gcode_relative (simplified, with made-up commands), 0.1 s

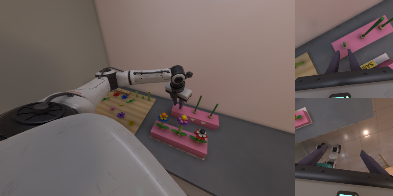R 366 -246 339, 0 0 -100, 0 -100 0, 128. L 572 311 103, 35 3 -93, 10 -99 0, 30. Base. Head 51 40. Camera 124 66 552, 48 60 -64, 78 -63 0

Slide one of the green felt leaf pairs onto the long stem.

T2 G91 G1 X-10.5 Y17.8 Z3.2 A0.1 B-0.1 C1.7 S26.5
